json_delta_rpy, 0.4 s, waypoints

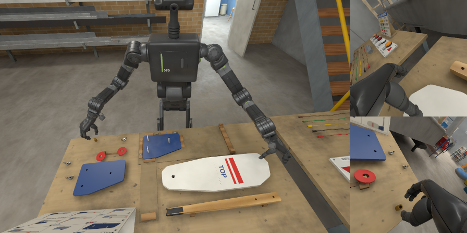R 292 -523 59, -1 1 -100, 69 -72 -1, 32, tips 15 23 124, 24 70 125, 6 70 125, -10 40 66, -22 39 59. L 481 533 113, 14 -3 -99, -22 -97 0, 96, tips 15 12 123, 21 -106 124, 4 -106 125, -13 -107 122, -28 -104 102. Base. Camera 926 22 863, -71 -1 -70, -2 100 0

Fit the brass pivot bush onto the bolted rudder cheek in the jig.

{"right": {"position": {"x": -0.7, "y": 4.2, "z": -36.4}, "rotation": {"roll": -0.8, "pitch": -0.2, "yaw": 0.5}, "thumb": {"thumb_x": -0.1, "thumb_y": -0.2, "thumb_z": 0.0}, "index": {"index_x": 0.2, "index_y": 0.3, "index_z": 0.1}, "middle": {"middle_x": 0.0, "middle_y": 0.2, "middle_z": 0.1}, "ring": {"ring_x": 0.0, "ring_y": 0.0, "ring_z": 0.5}, "little": {"little_x": 0.3, "little_y": 0.2, "little_z": 0.1}}, "left": {"position": {"x": 0.0, "y": -0.1, "z": 0.0}, "thumb": {"thumb_x": -0.1, "thumb_y": 0.0, "thumb_z": 0.0}, "index": {"index_x": 0.0, "index_y": 0.1, "index_z": 0.0}, "middle": {"middle_x": 0.0, "middle_y": 0.1, "middle_z": 0.0}, "ring": {"ring_x": -0.1, "ring_y": 0.0, "ring_z": 0.0}}, "base": {"forward": 0.1, "left": 0.0, "turn_left": 0.0}}
